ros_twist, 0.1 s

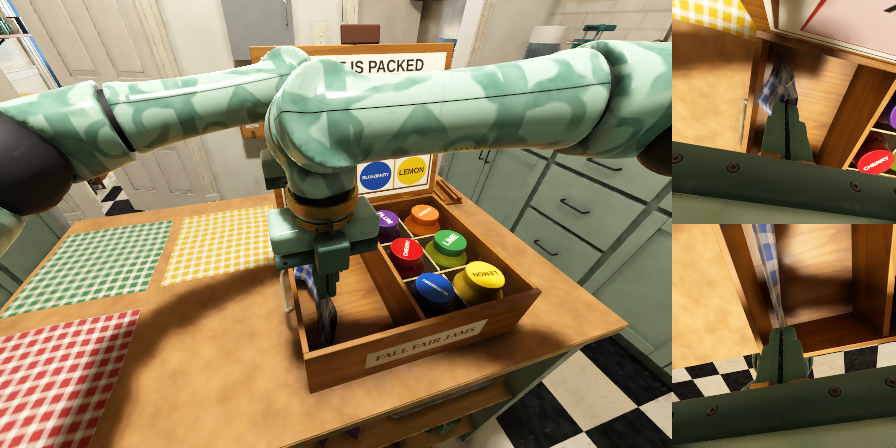R 415 14 162, 1 0 -100, 27 -96 0, 2. L 579 61 161, 1 1 -100, 27 -96 0, 2. Base. Head 0 38. Camera 201 0 435, 79 0 -62, 0 -100 0

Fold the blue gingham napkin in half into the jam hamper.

right_twist: {linear: {x: -0.009, y: 0.029, z: 0.021}, angular: {x: 0.00, y: 0.00, z: 0.00}}
right_gripper: {position: 0.000}
left_twist: {linear: {x: -0.010, y: 0.025, z: 0.021}, angular: {x: 0.00, y: 0.00, z: 0.00}}
left_gripper: {position: 0.000}
cmd_vel: {linear: {x: 0.000, y: 0.000}, angular: {z: 0.00}}
head: {pan: 0.00, tilt: 0.00}
